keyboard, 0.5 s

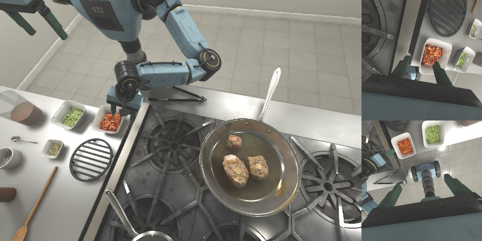R -430 297 451, 0 100 0, -96 0 27, 110. L -282 569 310, -42 90 -15, -90 -39 17, 61. Camera 666, -7 90 43, 100 8 0

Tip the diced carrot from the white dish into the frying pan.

L> a24 f53 x28
